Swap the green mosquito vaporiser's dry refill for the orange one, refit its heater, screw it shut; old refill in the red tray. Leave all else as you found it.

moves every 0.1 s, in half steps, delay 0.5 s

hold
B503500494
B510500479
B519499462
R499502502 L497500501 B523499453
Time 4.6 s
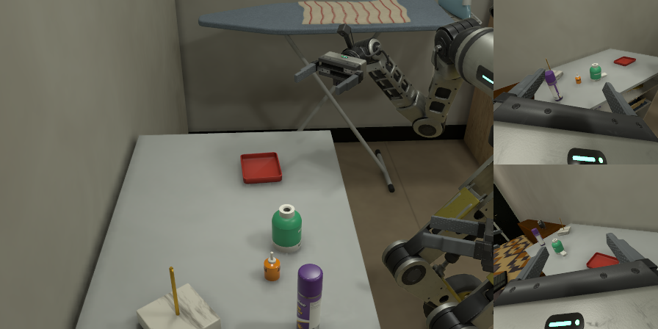C533 R535637548432507427427503569110e622686591 L565642421409507541540540582110e659687428

L497500501 B521499457
B514500472
hold
R500498498 L502500499
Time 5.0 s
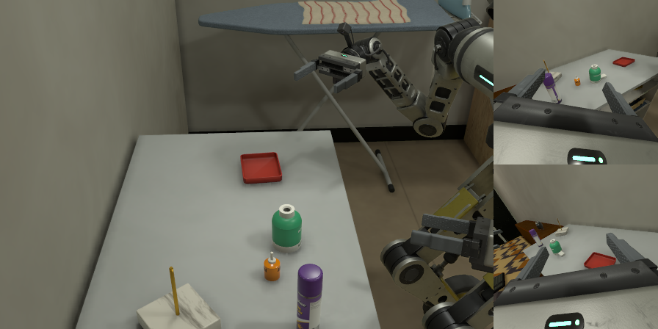C533 R534637552429507430430503572110e622686591 L560642424411507545544540581110e656687428

hold
hold
L500500500
hold
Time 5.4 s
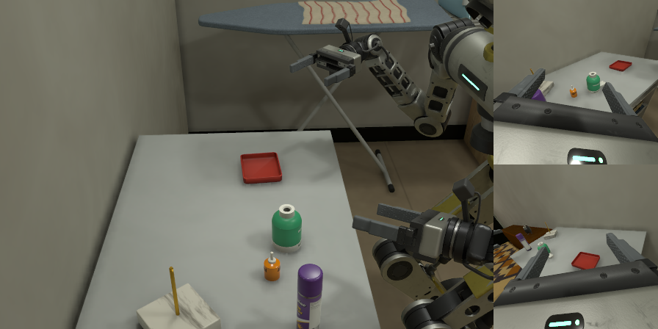C533 R532637562422507438438503579110e624686592 L543642432416507554552540576110e638687426

hold
R498504491500498500497 L495502505489500503500
R493510478502496499489 L489504512475502508496
R488522456505492497500 L483506520453506515500
R483530436507486498487 L477510527435510521496
R479540417511478497500 L474510529424514525500
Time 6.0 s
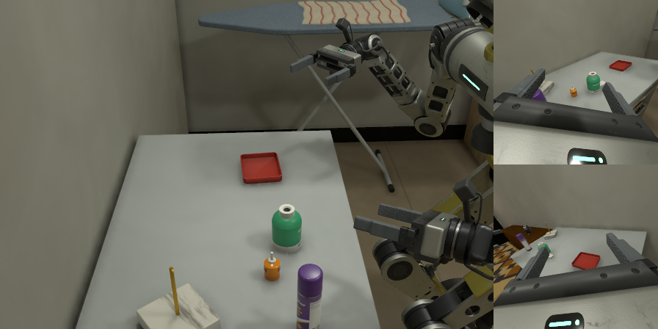C533 R532637562422507438438503578110e624686592 L544642432416507554552540576110e638687426

R476546404514472493488 L477508527420516524497
R478550398516466492500 L480506524420520524500
R478552396518462492488e423494495 L480506522420524526500
R478552396520460493500e415492487 L480508522422528524500
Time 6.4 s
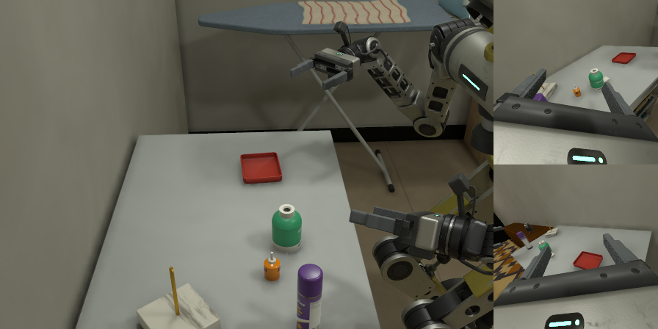C533 R531639557424509436435503576099e623686591 L542643434416512554550556566106e636686423

R478550396519460490488e410488480 L483506520424530523496
R479552400519462490500e410484474 L483506518424534523500
R479552400519462490500e413482462 L485506519424536523500
R479550400518464492500e417480451 L485506519427540521500
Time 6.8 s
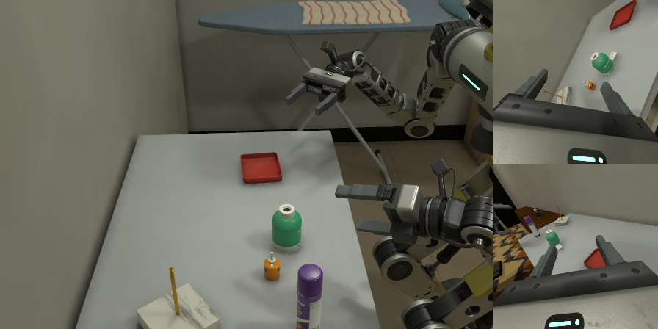C533 R526648537438518423422499562074e613686592 L536645440419528552542589517101e631681412

R479546402516468494500e424478442 L486504517429544520497e451448463
R480542415514474495500e440482444 L486504517429546520500e449450473
R482536430509482496500 L487504518432548518500e447454481
R488524450505488497500 L487504518432552516500e445456489
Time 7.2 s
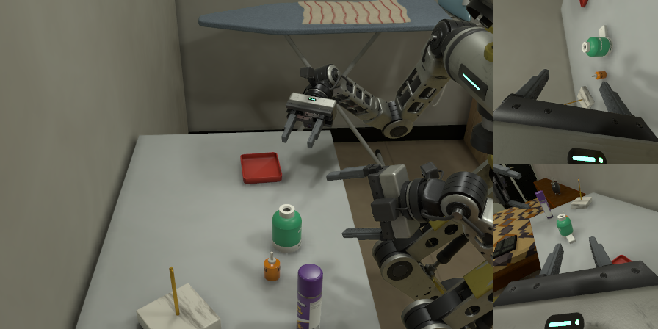C533 R521659515464533413407497538050e594684587 L532646444424543549522587457097e624672400

R491514469502494499500 L486504515434556517496e443462496
R495504486 L486504515437558515500
R499502496 L487504518439560514500
R500500500500500500500 L489502518441562512500
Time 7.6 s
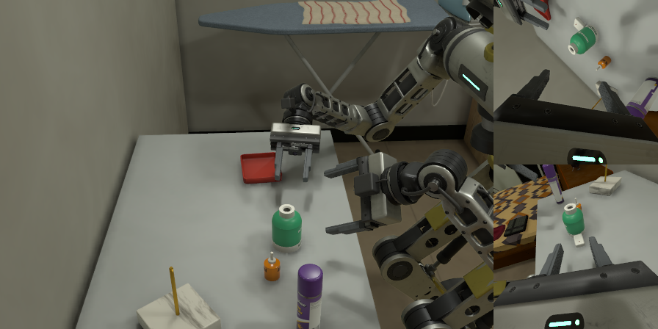C533 R517670495486544411401499515050e579680576 L529648448431558544490553416094e614660392

L487504518442564510497
L487504518444566509500
L488504516447568507500
L488504516451570506500
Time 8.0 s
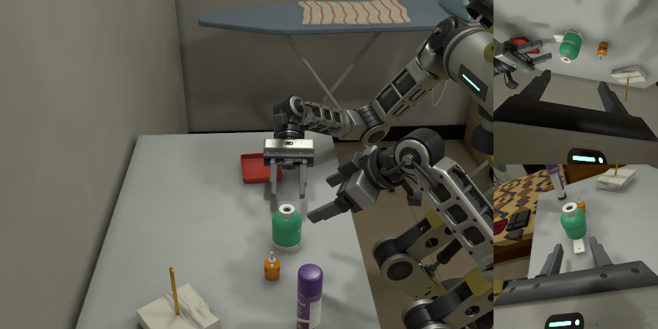C533 R515673488492547412400500509050e575678571 L526649452440570538451506413090e602652391

L486504517453572505496
L487504518454576503500
L487506518456576502500
L487506518461578499500
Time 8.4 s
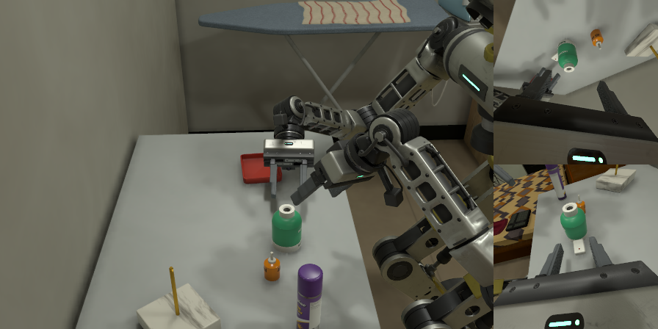C533 R515673488492547412400500509050e575678571 L524649455451581531419470450087e590646394

L486506517464578497500e466456522
L486506517466580498500e468454523
L485508519468580496500e470450523
L485512521471582493500e467462533
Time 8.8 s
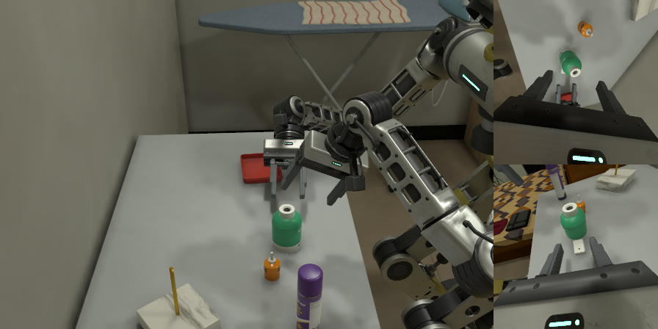C533 R515673488492547412400500509050e575678571 L521650458461589525409460502083e580640399

L485510519473582491500e469458536
L485518519478584488500e472466536
L483522518482582487500e473478541
L488530514485576486500e478492538
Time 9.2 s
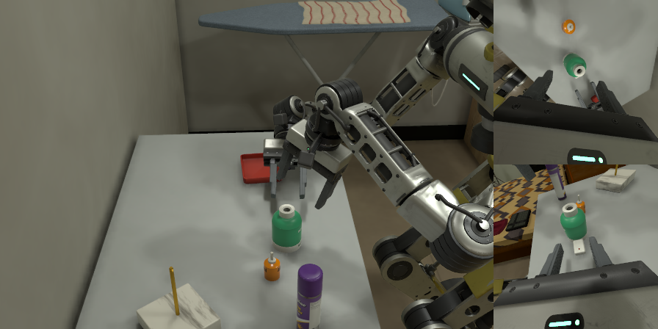C533 R515673488492547412400500509050e575678571 L518651463476596516432472567083e573632405

L494532509488564489500e486484525
L499532504493540494500e493488511
L500526500499516498500
L500516500
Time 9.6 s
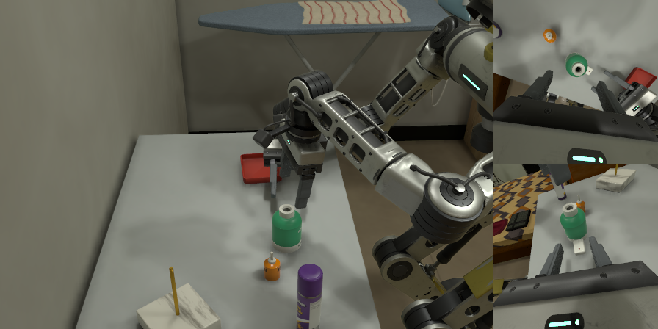C533 R515673488492547412400500509050e575678571 L515654466488599507475490596083e566623412

L500504500500500500500
hold
hold
hold
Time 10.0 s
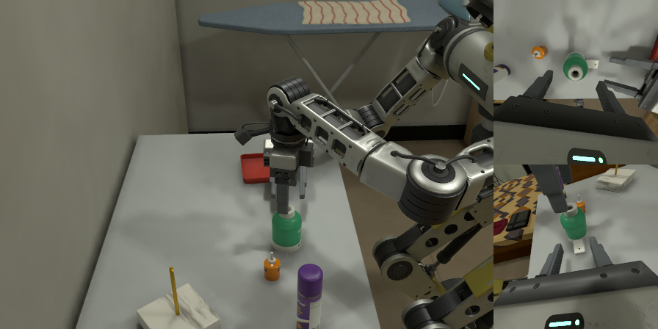C533 R515673488492547412400500509050e575678571 L513661469500600500527500596083e563620418

R499506496 L498510500500504500496
R497516489 L498524500500512500493
R496532476500498500500 L500542498500526500500
R495542470 L500554498500538500500
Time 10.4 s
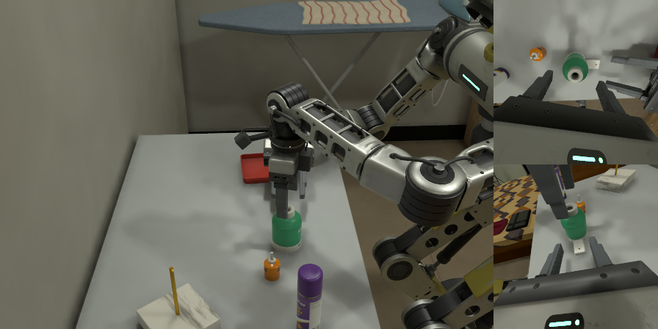C533 R515673488492547412400500509050e575678571 L513663469500600500529500596083e563621418

R496544468 L500558500500538500500
R497540472 L500550500500530500500
R499528479 L500536500500516500500
R499518487 L500524500
R499510494 L500512500
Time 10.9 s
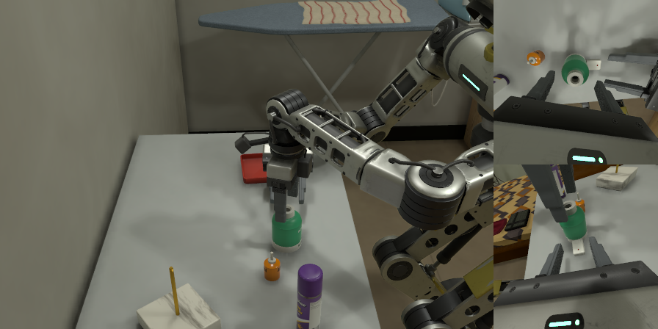C533 R514677485493547412400500508050e575678569 L513667469500600500538500593076e563623418

R500504498500500500468 L500504500500500502475
hold
hold
hold
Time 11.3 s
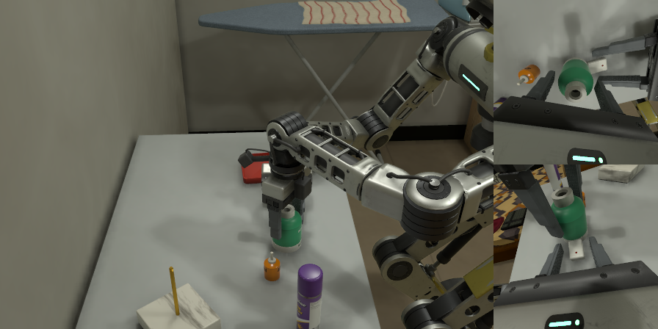C533 R513685479493547412400500508050e576679565 L513678469500600500557500582076e563628418

hold
hold
L500500500500490498500
L500500500500478498500
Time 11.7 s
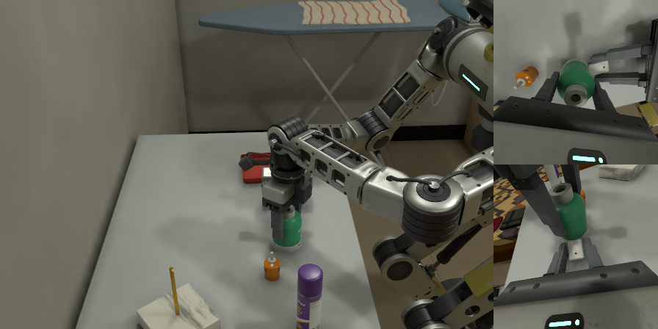C533 R513686479493547412400500508032e576679565 L513680469500600500557501582060e564629418

L498500500500458500500
L498500500500438500500
L500500500500414500500
L500500498500396500500e500500500
L500500500500388500500
L500500500500390500500
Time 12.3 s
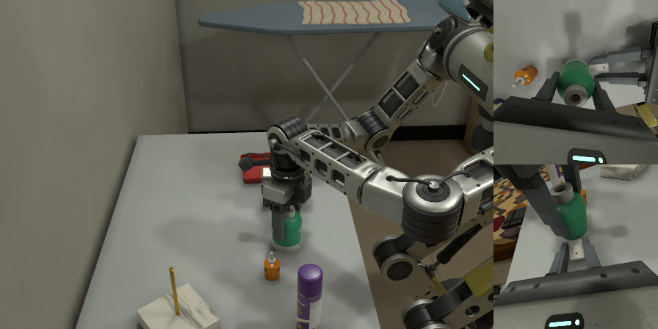C533 R514686479495547412400501506027e575679565 L513680469500600500552500585059e564629418

R500500500500500500500 L500500500500390500500
L500500500500390500500
L500500500500390500500
L500500500500390500500e500502500
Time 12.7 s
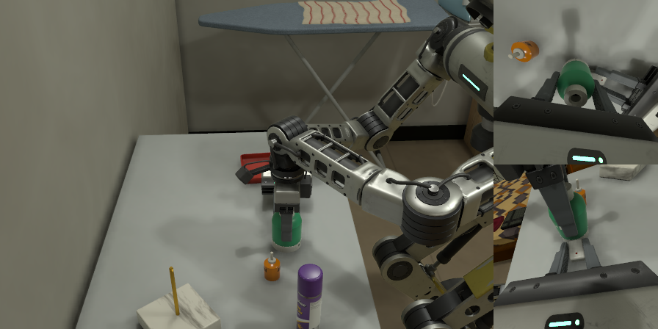C533 R514686479494547412400500507027e576679565 L513680469500600500498500600059e564630418

L500500500500390500500
L500500500500390500500
L500500498500390500500
L500500498500390500500
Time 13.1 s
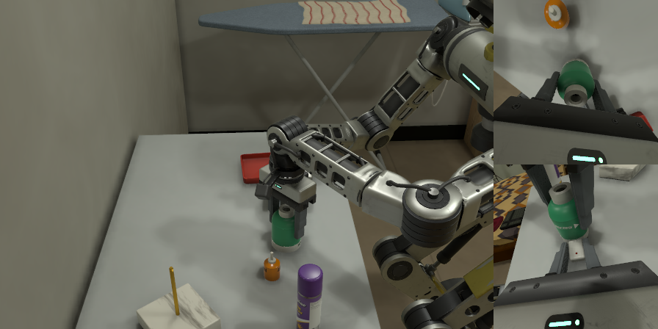C533 R513686479493547412400500508027e576679565 L513679469500600500426500568059e564632418

L500500500498390500500
L500500500498390500500
L500500500500390500500
L502500500500390500500e501508502
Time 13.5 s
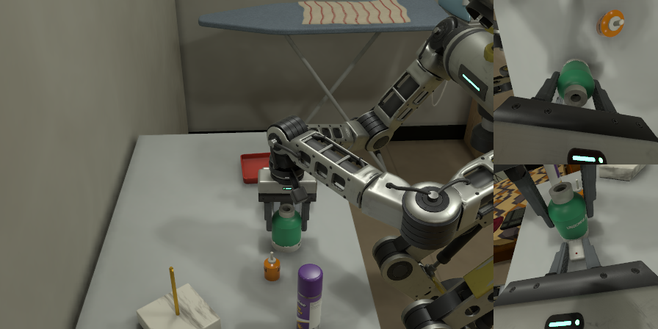C533 R513686479493547412400500508027e576679565 L513679469500600500400500494059e564633419

L500500500500390500500
L500500500500390500500
L500500500500390498500
L500500500500392498500e499506506
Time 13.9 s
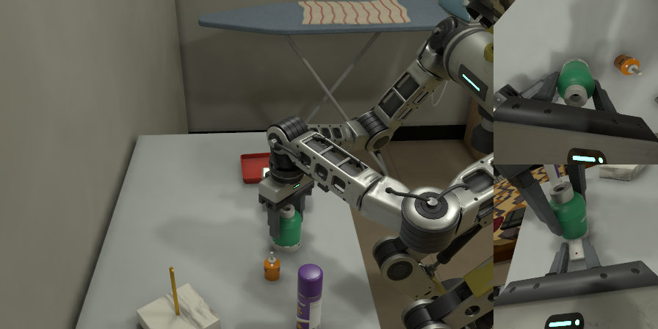C533 R513686478493547412400500508027e576679565 L513679469500600500435500424059e564636420

L502498500500392500500e499494498
L502498500500390500500
L500498500500390500500e501506502
L500500500500390498500e498496501
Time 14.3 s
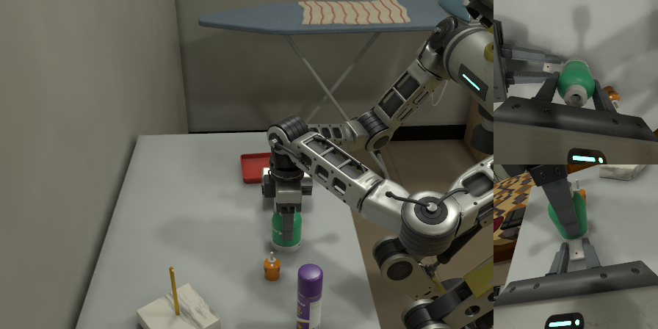C533 R514686479493547412400500507027e576679565 L513679469500600500509500400059e565639420

L500500500500390498500e499490498
L502498500500392500500
L502498500500408500500
L500500500500428498500
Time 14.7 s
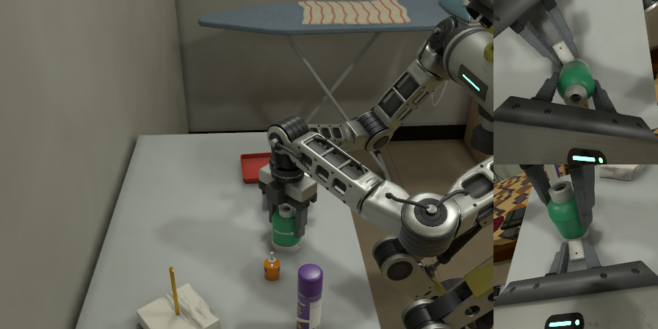C533 R514686479494547412400500507027e576679565 L513679469499600500571500429059e565639421

L500500500500458498500
hold
hold
hold
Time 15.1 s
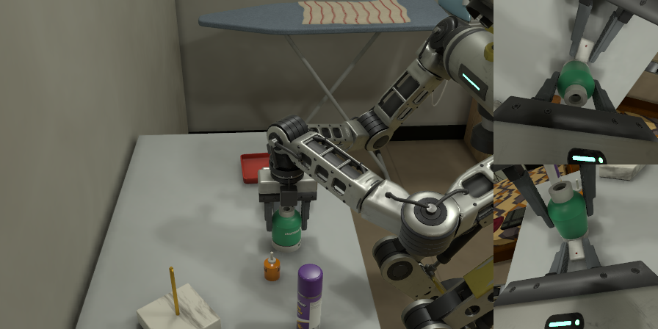C533 R513686479494547412400500508027e576679565 L513679469500600500600500502059e565639421

L500500500500500500511
hold
hold
hold
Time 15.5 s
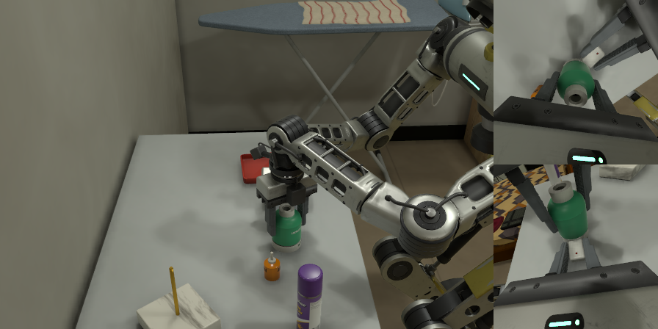C533 R513686479494547412400500508027e576679565 L513679469500600500590500544059e565641422

L500500500500514500500
L500500500500540500500
L500498500500568500500e498484493
L500498500500592500500
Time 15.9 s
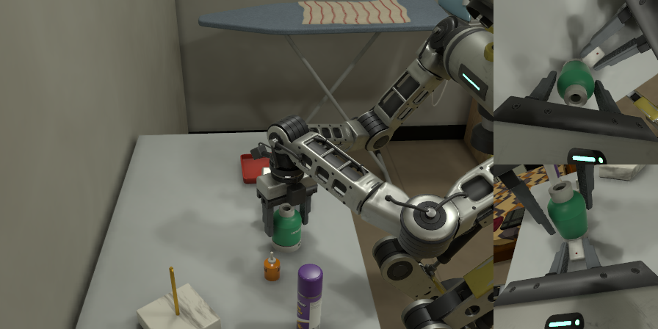C533 R513686479493547412400500508027e576679565 L513679469500600500590500544070e565641421

L500500500500604500500
L500502500500608500500
L500500500500610500500
L500498500500610500500
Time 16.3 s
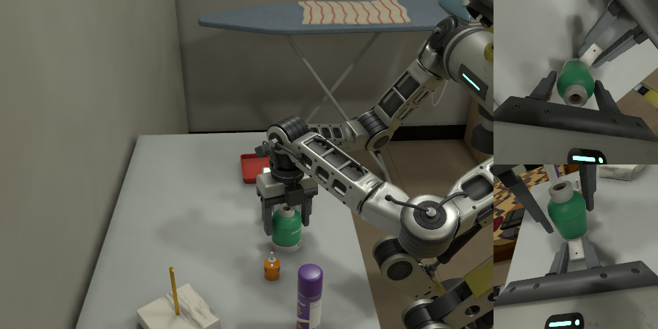C533 R513686479493547412400500508027e576679565 L513679469500600500595500532070e565640421

L500500500500608500500e497482495
L500500500500608500500
L500500500500610500500
L500500500500610500500
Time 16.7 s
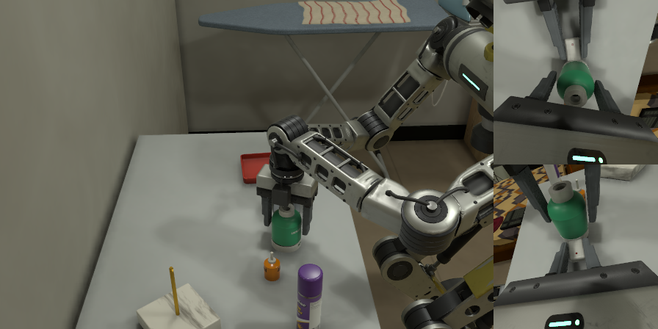C533 R513686479493547412400500508027e576679565 L513679469500600500588500452070e565638420

L500500500500608500500
L500500500500608500500
L500500500500610500500
L500500500500610500500e499484496
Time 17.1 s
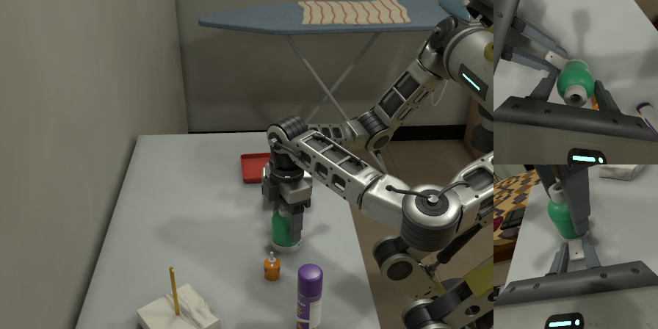C533 R513686479493547412400500508027e576679565 L513679469500600500527500404070e564634419

L500500500500608500500
L498498500500608500500
L500500498500610500500
L500500500500610502500
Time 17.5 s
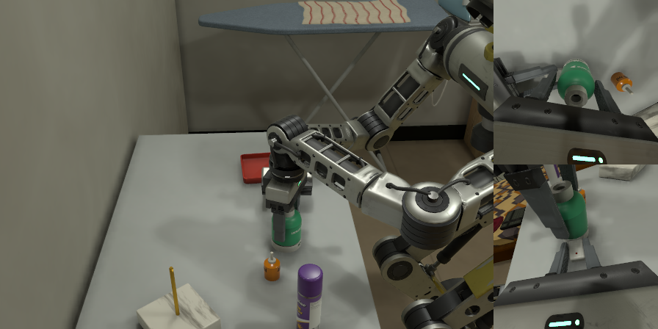C533 R513686479493547412400500508027e576679565 L513679469500600500450500413070e564633419

L500500500500608502500
L500500500500608500500
L500500500500610500500e499488498
L500500500500610500500
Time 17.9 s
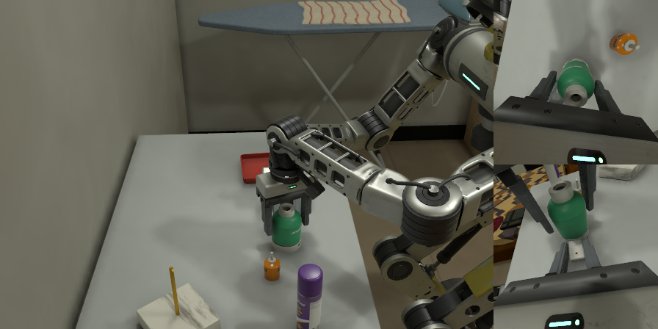C533 R513686479493547412400500508027e576679565 L513679469500600500403500475070e564631418

L500500500500610500500
L500500500500608500500
L500500500500608500500
L500500500500610500500e500492498
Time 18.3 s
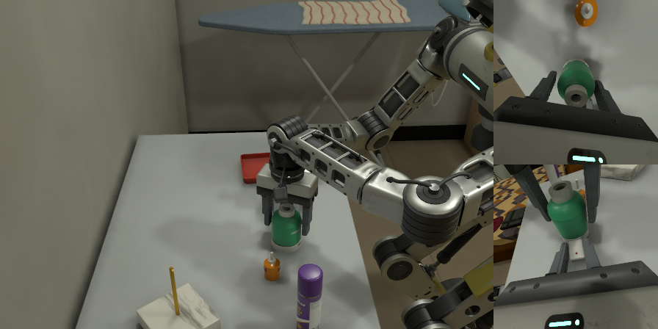C533 R513686479493547412400500508027e576679565 L513679469500600500410500543070e564630418

L500500500500600500500
L500500500500582500500
L500500500500556500500
L500500500500526500500
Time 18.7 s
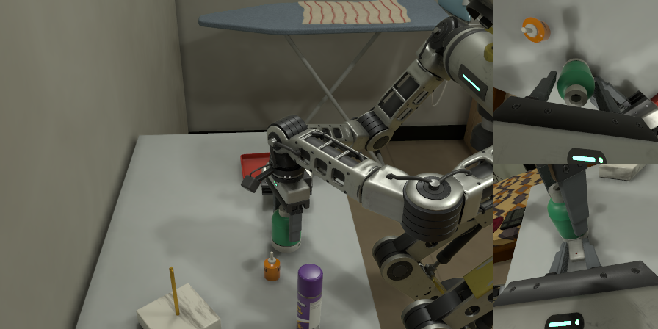C533 R513686479493547412400500508027e576679565 L513679469500600500478500597070e564628418

hold
hold
L500500500500500500481
hold
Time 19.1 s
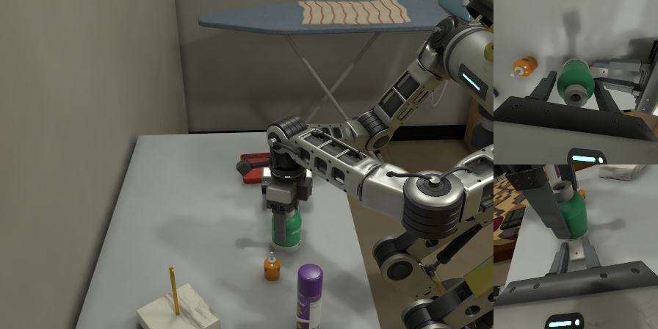C533 R513686479493547412400500508027e576679565 L513679469500600500543500590070e564627417

hold
hold
hold
L500500500500500500492
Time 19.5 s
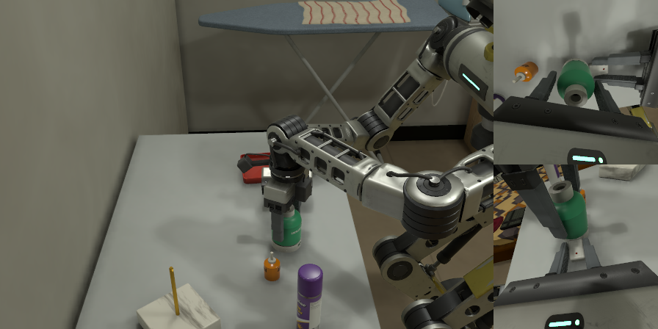C533 R513686479493547412400500508027e576679565 L513679469500600500548500587070e564627417

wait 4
L500500500500472500500
L500500500500444500500
L500500500500418500500e500496498
L500500500500400500500
L500500500500392500500
L500500500500390500500
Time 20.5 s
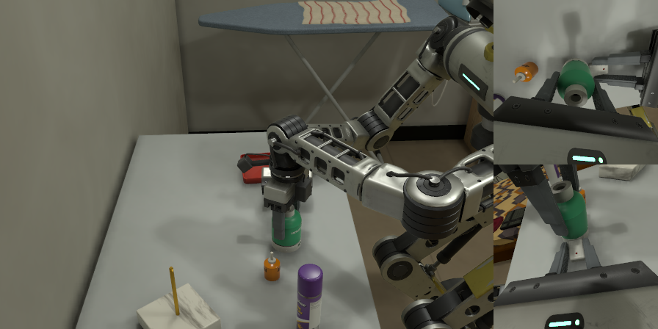C533 R513686479493547412400500508027e576679565 L513679469500600500549500587059e564627417

L500500500500390500500
L500500500500390500500
L500498500498392500500
L500498500498392500500e500500502
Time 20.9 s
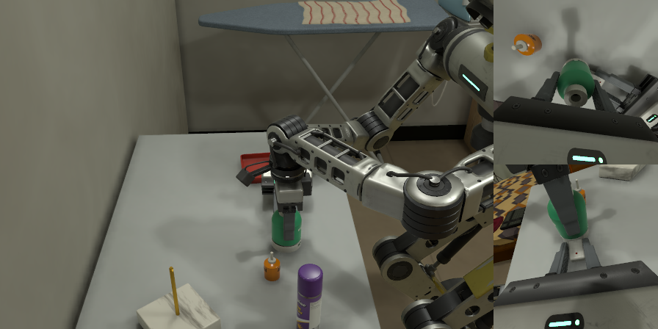C533 R513686479493547412400500508027e576679565 L513679469500600500496500600059e563627417

L500500498500390500500
L500500498500390500500
L500498498500390500500
L500498500498390500500
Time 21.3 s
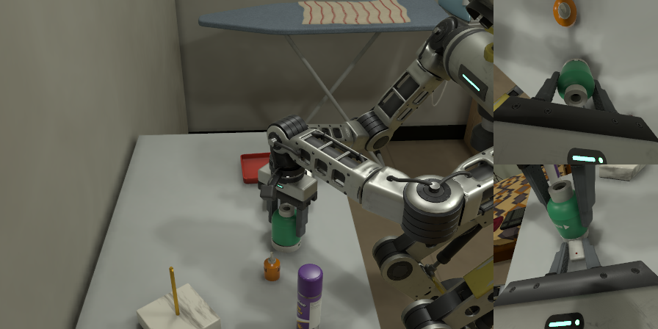C533 R513686478493547412400500508027e576679565 L513679469500600500419500559059e564629418

L500498500499390498500e499502504
L500500500500390498500
L500500498500390500500
L502498499500392500500
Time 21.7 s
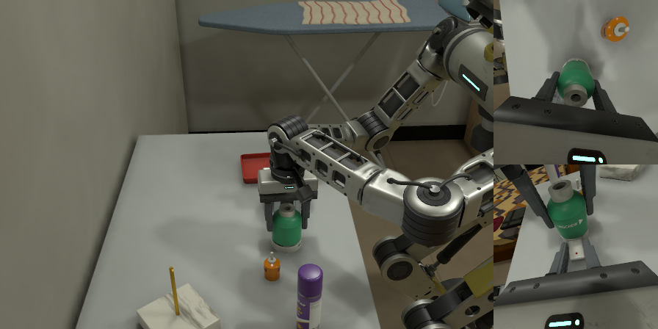C533 R514686478493547412400500507027e576679565 L513679469500600501401500483059e564630418

L502498500500392498500
L500498500500390498500e499504504
L500498500500390498500
L500498500500390498500
